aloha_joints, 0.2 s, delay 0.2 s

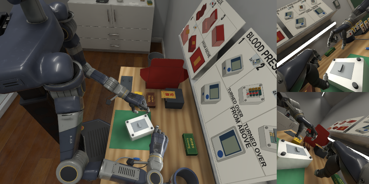R joints -81 -44 96 68 126 -84 -100, 401 -344 875, 36 58 -73, 41 61 68, 48, tips 15 4 125, 15 90 126, 6 44 75, -10 40 66, -21 39 60. L joints -18 8 -42 95 -20 -36 30, 380 -201 876, 34 -40 -85, -63 58 -52, 35, tips 15 -12 111, 15 -81 112, 6 -43 74, -10 -40 65, -21 -40 59. Torso joints 596. Base. Camera 187 -625 1606, 23 61 -76, 95 -32 3
[-0.321, 0.138, -0.735, 1.659, -0.343, -0.623, 0.518, 0.36, 0.015, -0.012, 0.111, 0.015, -0.081, 0.112, 0.006, -0.043, 0.074, -0.010, -0.040, 0.065, -0.021, -0.040, 0.059, -1.406, -0.762, 1.670, 1.186, 2.194, -1.474, -1.750, 0.50, 0.015, 0.004, 0.125, 0.015, 0.090, 0.126, 0.006, 0.044, 0.075, -0.010, 0.040, 0.066, -0.021, 0.039, 0.060, 0.596, 0.000, 0.000, 0.000]

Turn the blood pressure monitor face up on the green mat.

[-0.050, 0.049, -0.792, 1.629, 0.433, -0.363, -0.368, 0.37, 0.015, -0.012, 0.111, 0.016, -0.082, 0.112, 0.006, -0.043, 0.074, -0.010, -0.040, 0.066, -0.021, -0.039, 0.060, -1.492, -0.729, 1.690, 1.103, 2.233, -1.529, -1.831, 0.50, 0.015, 0.004, 0.124, 0.015, 0.090, 0.126, 0.006, 0.044, 0.075, -0.010, 0.041, 0.066, -0.021, 0.039, 0.060, 0.596, 0.000, 0.000, 0.000]
